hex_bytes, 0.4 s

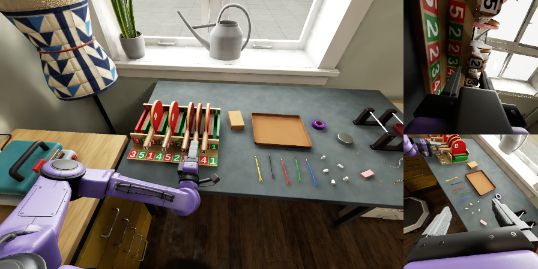R 560 318 212, -48 60 63, 49 -41 77, 94. L -28 553 439, 10 0 99, 0 -100 0, 44. Camera 639, 0 73 68, 100 0 0

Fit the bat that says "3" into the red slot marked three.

800800800800800800000801800954800800800879
